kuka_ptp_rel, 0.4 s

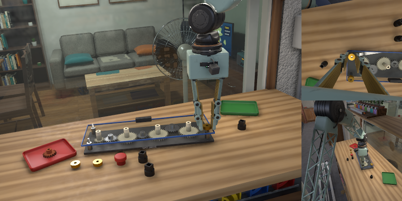R joints -40 27 110 0 43 -123, 557 440 72, 0 0 -100, 29 96 0, 28. Torso joints 13. Base. Camera -226 816 495, 91 -22 -36, -26 -96 -7

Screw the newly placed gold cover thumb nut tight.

PTP_REL {A1 0.03, A2 0.00, A3 0.01, A4 0.05, A5 0.00, A6 35.00}
GRIP(0.0)
